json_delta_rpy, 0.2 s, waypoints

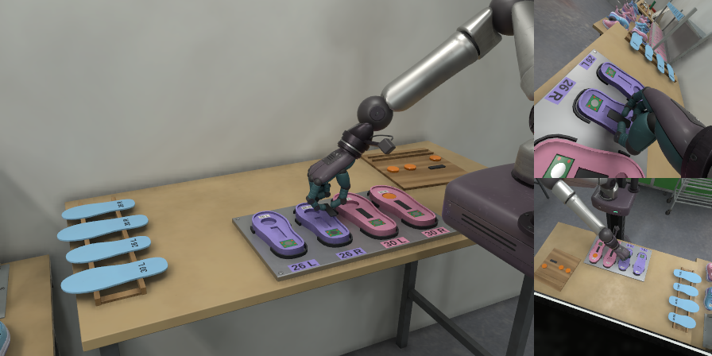R 410 239 48, 0 0 -100, 7 100 0, 4, tips 18 32 107, 18 59 109, 6 45 65, -10 42 58, -22 41 52. Base. Camera -457 739 555, 85 -35 -40, -38 -92 -1

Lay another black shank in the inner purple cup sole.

{"arm": {"position": {"x": -5.3, "y": 18.9, "z": -16.1}, "rotation": {"roll": 0.0, "pitch": 0.0, "yaw": 4.3}, "grip": 0.00, "thumb": {"thumb_x": 0.4, "thumb_y": 4.5, "thumb_z": -2.2}, "index": {"index_x": 1.0, "index_y": -6.0, "index_z": -3.1}, "middle": {"middle_x": 0.0, "middle_y": 0.1, "middle_z": 0.0}, "ring": {"ring_x": 0.5, "ring_y": -1.4, "ring_z": 1.4}, "little": {"little_x": 0.7, "little_y": -0.9, "little_z": 0.5}}, "base": {"forward": -0.5, "left": 0.0, "turn_left": 0.0}}
